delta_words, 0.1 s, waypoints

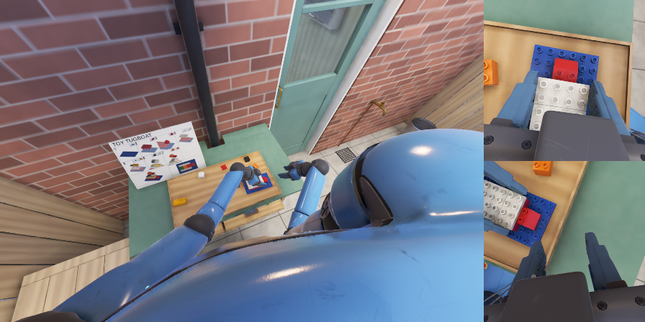R 230 773 428, -45 82 36, 62 -1 78, 50. L 108 830 413, 57 80 19, 32 0 -95, 63. Base. Camera 897, 0 84 54, 100 0 0

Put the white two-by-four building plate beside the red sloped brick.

R right 1 down 1 away 1 L left 1 down 2 near 1 tipaway 0 open 11 B500500500
